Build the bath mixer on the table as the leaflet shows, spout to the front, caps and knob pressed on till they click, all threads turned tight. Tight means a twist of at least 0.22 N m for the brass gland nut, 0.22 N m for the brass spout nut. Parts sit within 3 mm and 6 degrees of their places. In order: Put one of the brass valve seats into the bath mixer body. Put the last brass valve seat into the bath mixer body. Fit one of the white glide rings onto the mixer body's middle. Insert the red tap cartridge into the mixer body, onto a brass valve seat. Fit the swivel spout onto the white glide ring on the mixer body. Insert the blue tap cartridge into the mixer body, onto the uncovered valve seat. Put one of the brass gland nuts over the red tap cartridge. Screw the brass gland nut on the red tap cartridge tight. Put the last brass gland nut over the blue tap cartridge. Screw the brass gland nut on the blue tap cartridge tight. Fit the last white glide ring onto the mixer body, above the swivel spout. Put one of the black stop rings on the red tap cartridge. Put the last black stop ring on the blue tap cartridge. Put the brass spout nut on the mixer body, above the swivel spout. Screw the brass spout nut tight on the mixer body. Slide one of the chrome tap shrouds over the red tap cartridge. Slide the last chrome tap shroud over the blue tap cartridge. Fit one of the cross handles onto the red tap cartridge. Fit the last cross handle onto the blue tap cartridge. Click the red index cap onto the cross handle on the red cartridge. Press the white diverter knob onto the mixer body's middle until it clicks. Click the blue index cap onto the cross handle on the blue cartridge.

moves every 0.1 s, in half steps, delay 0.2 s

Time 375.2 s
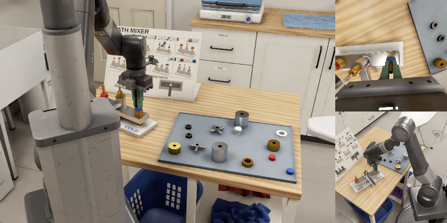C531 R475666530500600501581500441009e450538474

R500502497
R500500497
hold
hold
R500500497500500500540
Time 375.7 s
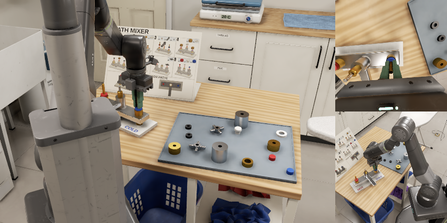C531 R475666530500600500581500441009e450538473

R500500497500500500540
R500500497500500500540
R500500497500500500540
R500500497500500500540
R498498499500500500528
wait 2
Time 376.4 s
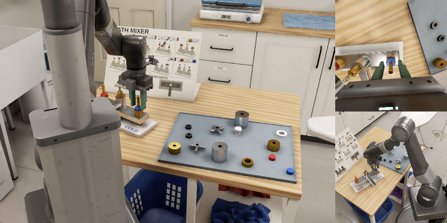C531 R475666530500600500581500441048e450538473

hold
hold
R500484497
R500460497
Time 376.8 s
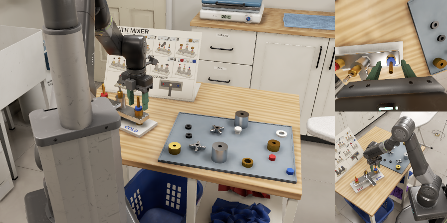C531 R475666530500600500581500441056e450538473

R500440497
R502432494500502500500
R515444479500504500500
R536470457500506500500
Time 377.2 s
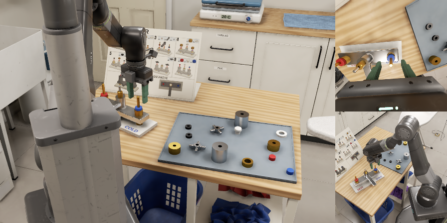C531 R475656530500600500581500441056e449535468

R551498439500508500500
R562520426498510499500
R564532420498510499500
R562538419500510500500
